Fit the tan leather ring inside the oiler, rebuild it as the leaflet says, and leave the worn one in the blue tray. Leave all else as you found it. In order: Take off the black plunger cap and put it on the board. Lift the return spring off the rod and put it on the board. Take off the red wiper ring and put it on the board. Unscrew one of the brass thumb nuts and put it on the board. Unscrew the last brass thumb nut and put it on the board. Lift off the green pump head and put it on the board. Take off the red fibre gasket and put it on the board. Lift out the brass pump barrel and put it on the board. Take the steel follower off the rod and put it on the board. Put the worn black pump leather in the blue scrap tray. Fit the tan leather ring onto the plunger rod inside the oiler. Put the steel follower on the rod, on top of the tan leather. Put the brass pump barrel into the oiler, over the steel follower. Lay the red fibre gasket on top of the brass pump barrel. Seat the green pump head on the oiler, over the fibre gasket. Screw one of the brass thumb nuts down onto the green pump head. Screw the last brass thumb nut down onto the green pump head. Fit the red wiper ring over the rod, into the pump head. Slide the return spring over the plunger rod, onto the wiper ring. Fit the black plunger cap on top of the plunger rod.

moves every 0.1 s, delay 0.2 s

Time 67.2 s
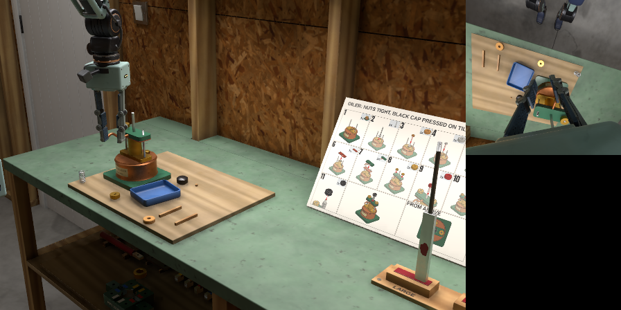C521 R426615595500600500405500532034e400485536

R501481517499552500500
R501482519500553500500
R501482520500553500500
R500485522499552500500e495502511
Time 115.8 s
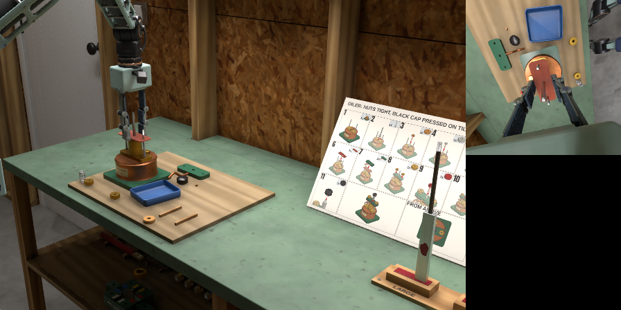C521 R435624623500600500430500428041e424509547

R500493500500500500490
R500482500
R500471500e496490491
R500464500
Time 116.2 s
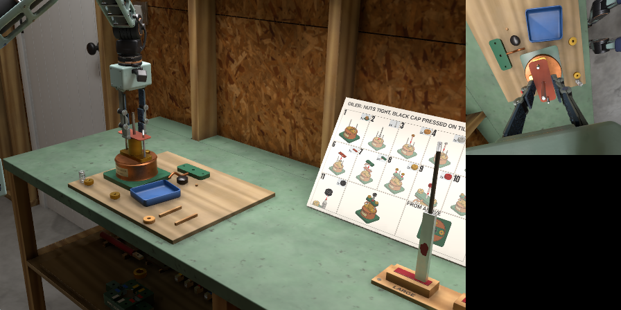C521 R434621623500600500430500428041e423508547

R500462500
R500464500
R503471495
R508479487
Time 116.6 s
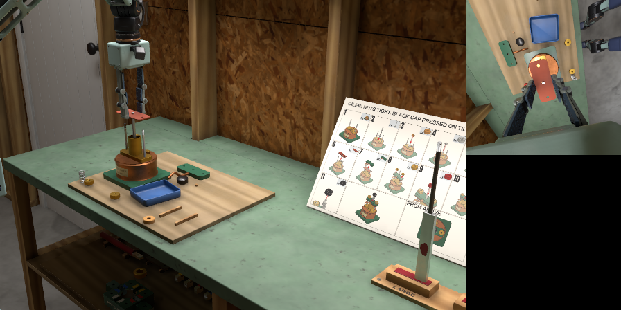C521 R434606623500600500430500428041e420503543

R514488476
R522494464
R526499458
R527504457e504495469
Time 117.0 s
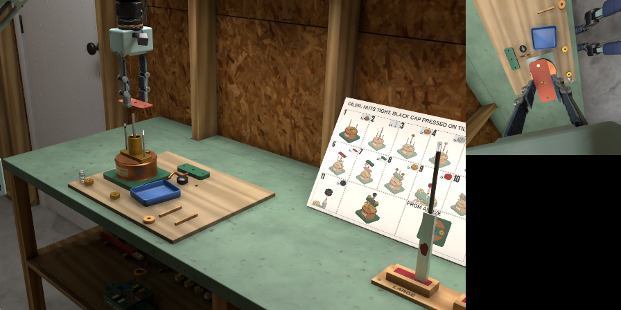C521 R439598615500600500430500428041e418497537

R526509458
R526513458
R525517459
R524521460
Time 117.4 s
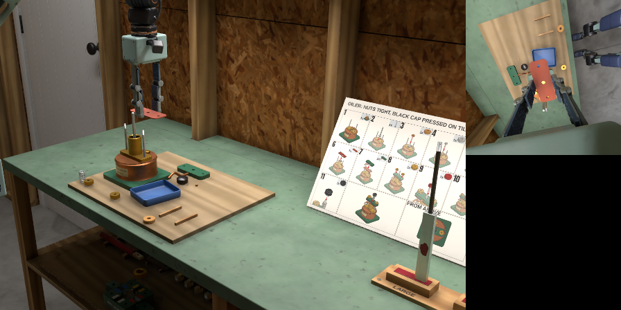C521 R450601597500600500430500428041e419495524

R523525462
R522528465
R519533468
R517537471e516516486
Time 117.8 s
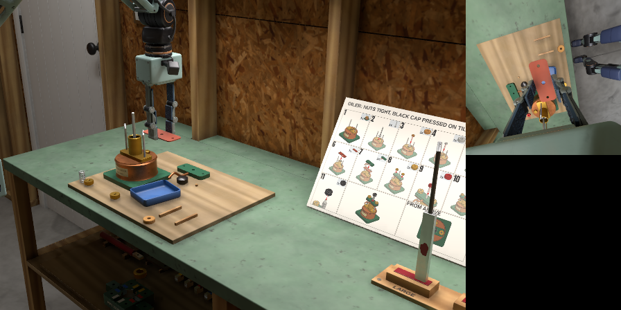C521 R461610579499600500430500428041e422496514

R515541475
R513543479
R510547484
R507548489
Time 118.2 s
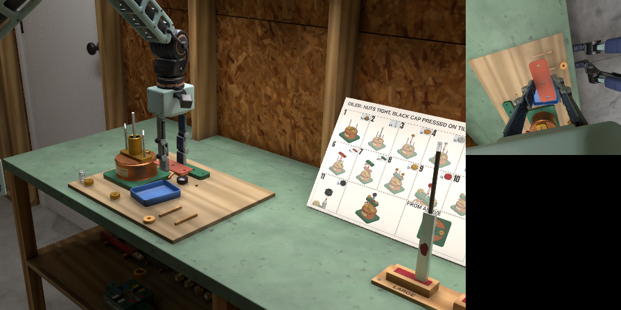C521 R468627567499600500430499428041e429503509

R504545493
R502537496
R501526499
R501517500
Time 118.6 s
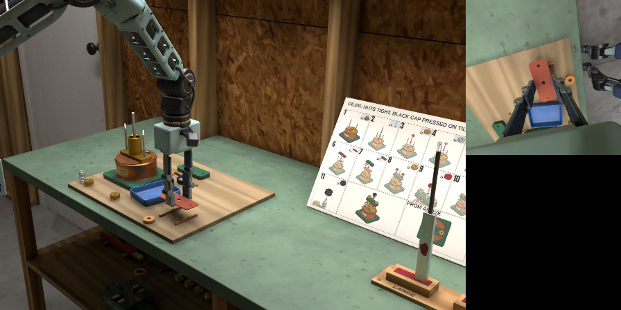C521 R470647563499600500430499428041e437514510

R500509500
hold
hold
R500501500500500500511
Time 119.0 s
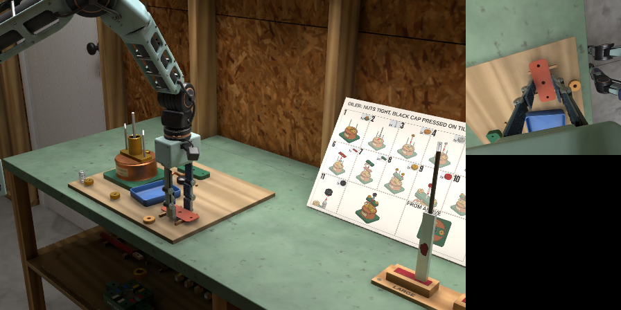C521 R471653563500600500430500428041e439518513

hold
hold
hold
hold
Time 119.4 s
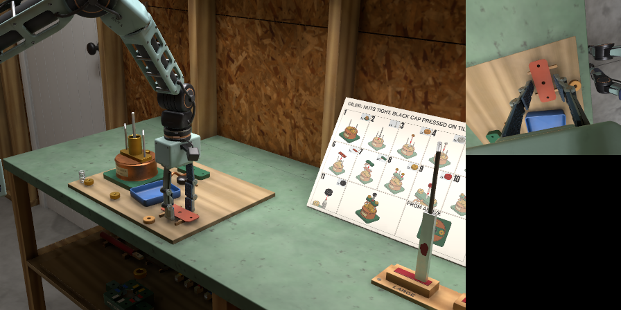C521 R471654563500600500430500428052e440518513

hold
R500489500
R499476500e493487490
R498463502e488480489
R497456505
R493451512
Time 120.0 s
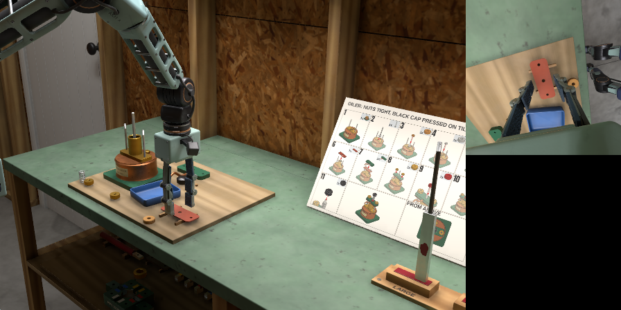C521 R471648563500600500430500428052e438515511

R489453517
R486458523
R484461528
R481465532
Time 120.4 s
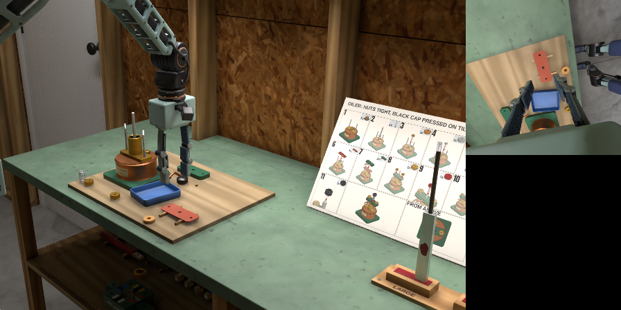C521 R468629567500600500430500428052e430504509

R479470535
R477476537
R476479539e494497519
R475482541e496500521
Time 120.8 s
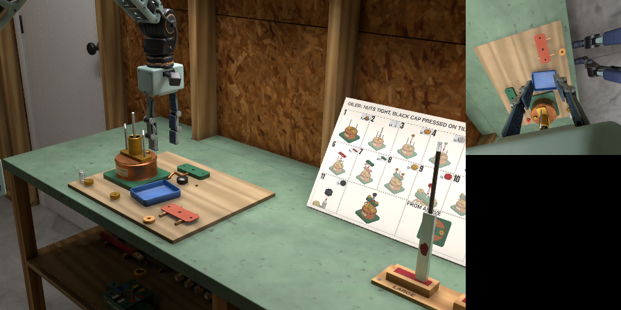C521 R460613581500600500430500428052e423497515

R475486541e496501524
R475489542e497503526
R474490544
R474493543
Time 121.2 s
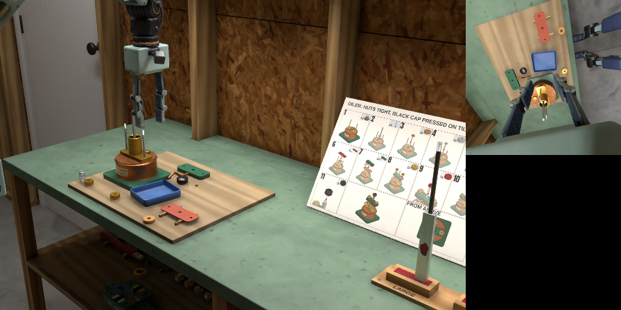C521 R449605598500600500430500428052e420496525

R475496541
R481500531
R488501520
R495501509
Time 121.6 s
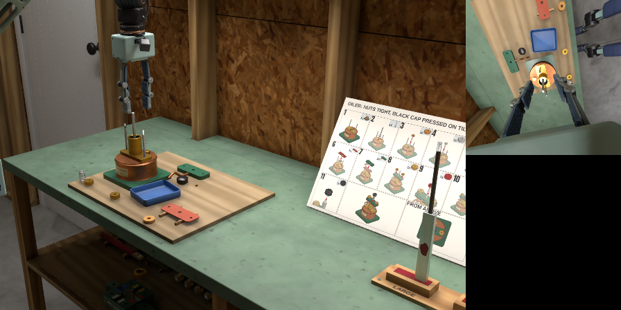C521 R438602617500600500430500428052e419499538

hold
hold
hold
hold
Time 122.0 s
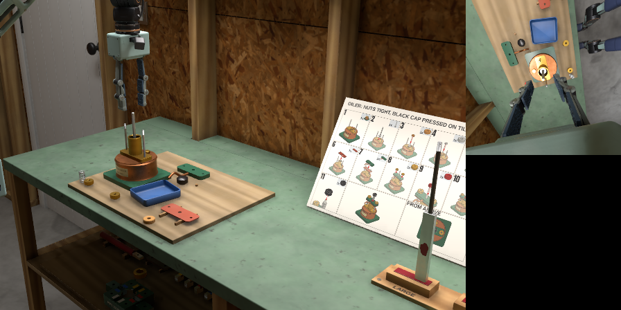C521 R434602623500600500430500428052e418500542

R500512500500500500496
R500524500
R499534501
R500537500e511516508
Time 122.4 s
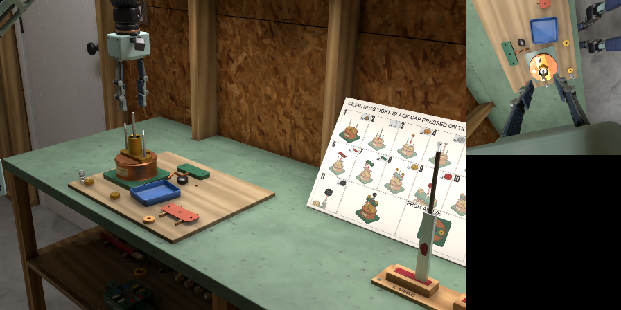C521 R434604622500600500430500428049e419501542

R500538500
R500536500
R500527500
R500516500
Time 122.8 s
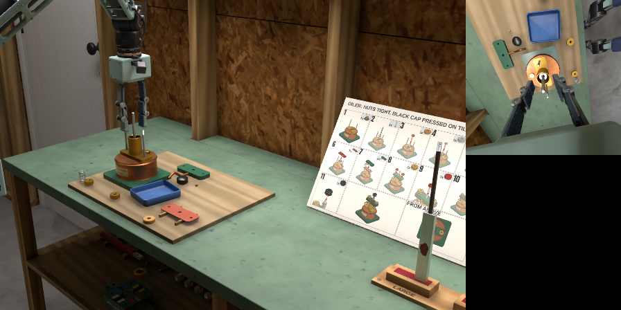C521 R434619623500600500430500428048e423508546

R500507500
hold
hold
hold
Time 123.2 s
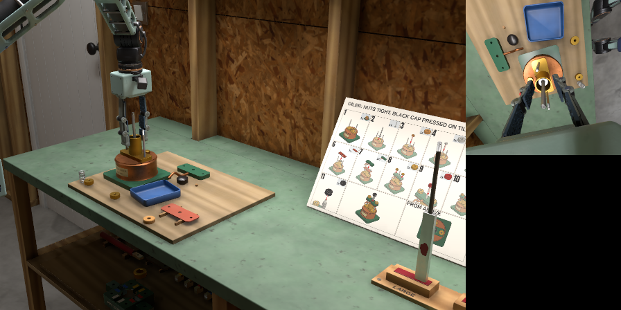C521 R434628623500600500430500428048e425511549

hold
R500500500500500500460
R500500500500500500460
R500500500500500500460
R500500500500500500460
hold
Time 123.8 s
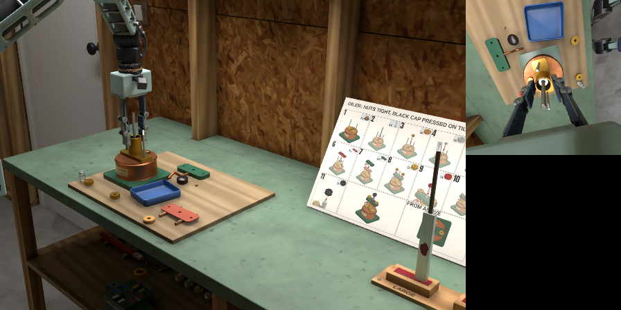C521 R434628623500600500430500428037e425511549

hold
R500495500
R500487500
R500476500
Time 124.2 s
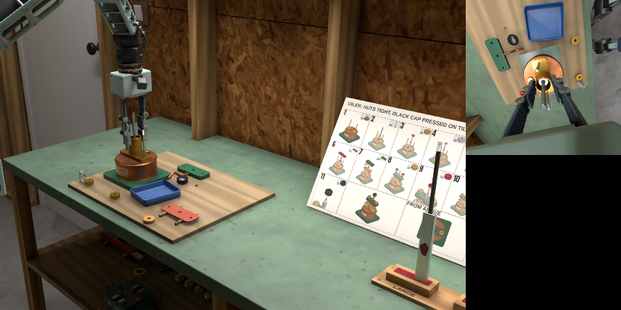C521 R434628623500600500430500428037e425511549

R500468500
R500465500
R500466500
R500466500
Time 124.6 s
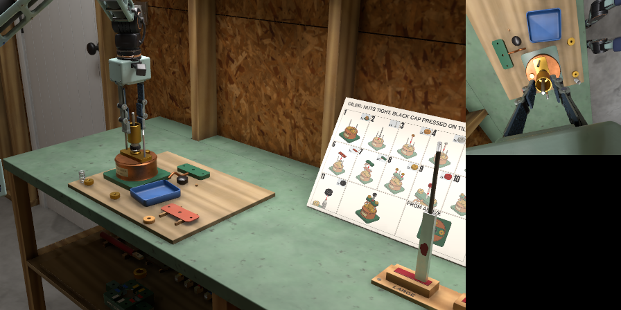C521 R434617623500600500430500428037e422507546

R500466500e495490492
R500465500
R501467499
R496472496
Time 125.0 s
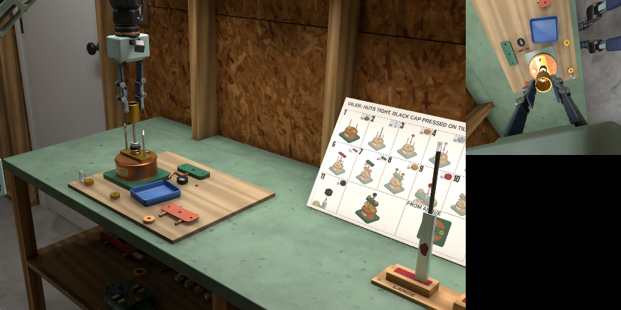C521 R434602623500600500430500428037e419501542

R490479490
R482492482
R475507473
R473523472
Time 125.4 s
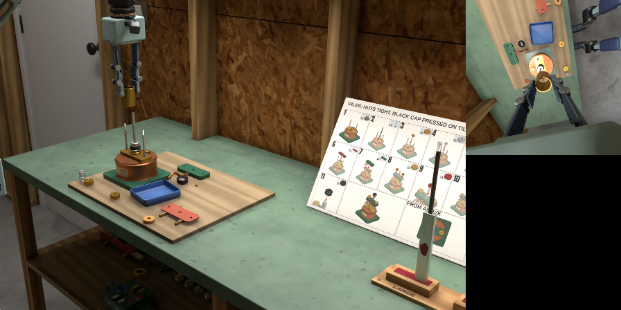C521 R432591620500600501430501428037e415495538

R475535474
R480542480
R485547484e509509506
R488548488e513514511
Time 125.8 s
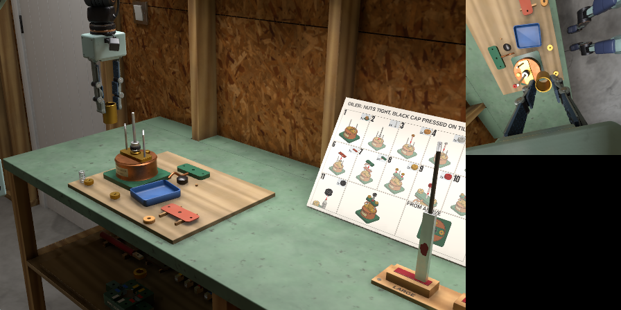C521 R421603608500600500430501428037e410490532

R491549491e514516516
R494549494e513518521
R495550496e512521524
R497546497e510522523
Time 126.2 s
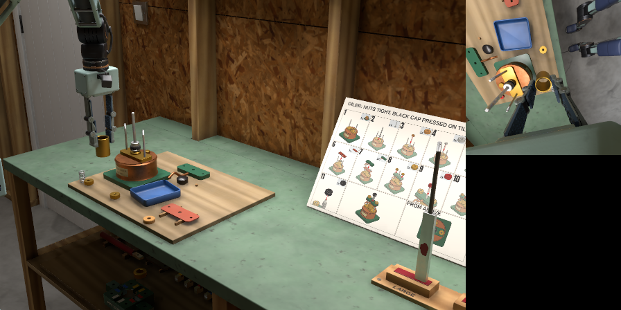C521 R416624604500600500430500428037e415495537

R498538498e508520520
R499526499
R500517500
R500509500
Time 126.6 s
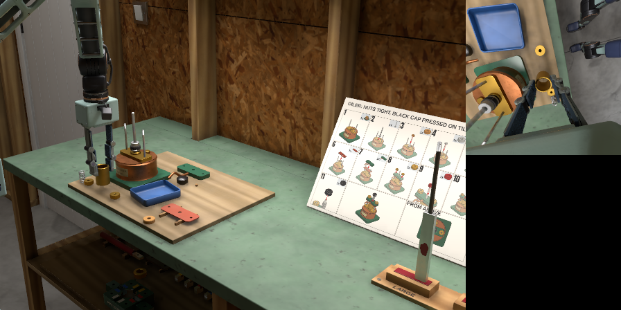C521 R415643603500600500430500428037e420504547

R500503500
hold
R500501500
hold
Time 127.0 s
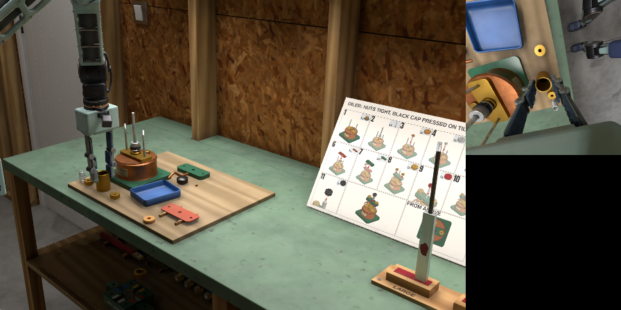C521 R415647603500600500430500428037e420507549

R500501500500500500511
hold
hold
hold
R500500500
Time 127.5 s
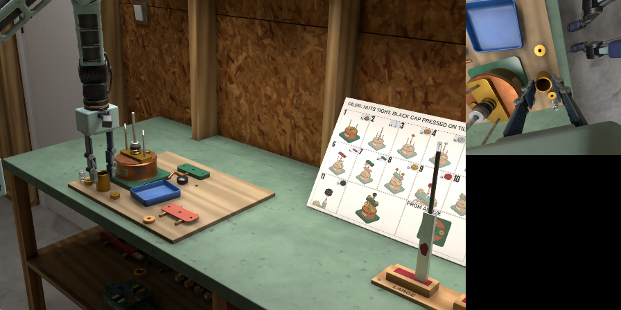C521 R415647603500600500430500428045e421507549

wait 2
R500490500
R500477500
R501464500
R501456501
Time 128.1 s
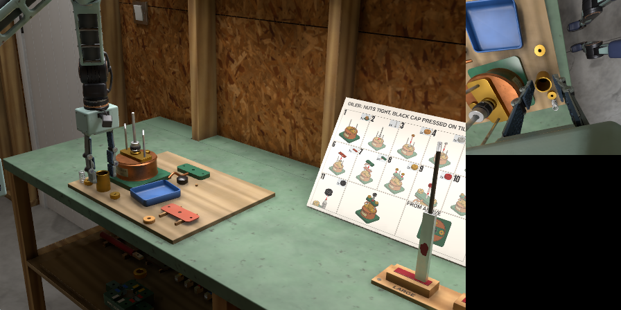C521 R415645603500600500430500428048e420506549

R504452503
R506452506
R510453510
R514454515
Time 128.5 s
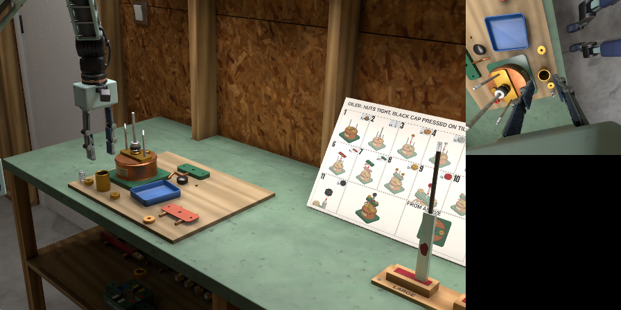C521 R415627603500600501430501428048e415496539

R520458520e501499495
R524464525e507506503
R529475529e512514512
R529486531
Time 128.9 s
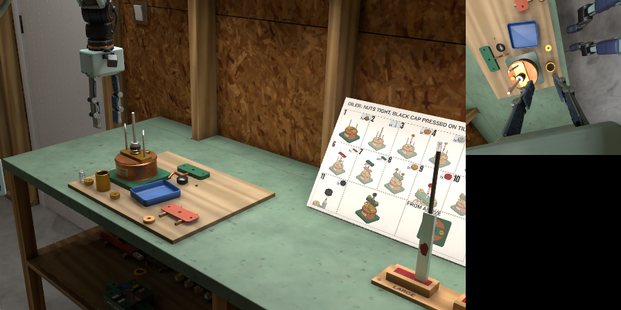C521 R421608609500600501430501428048e412492534

R524498525
R515506515
R508506507
hold
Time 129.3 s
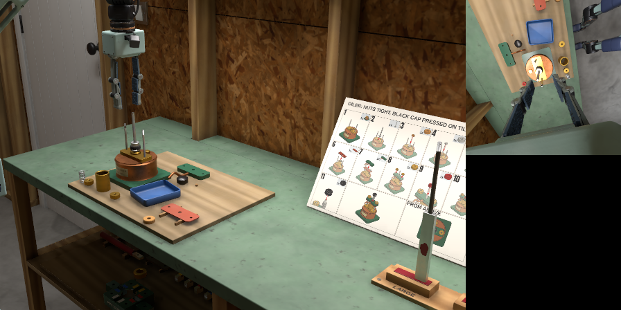C521 R432601621499600500430499428048e418499540

hold
hold
R500512500500500500489
R500525500
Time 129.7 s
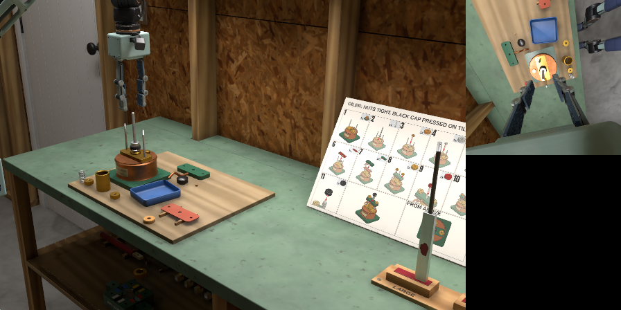C521 R434602623500600500430500428048e419501542

R499536501
R500538500
R499539500
R500537500e510517508
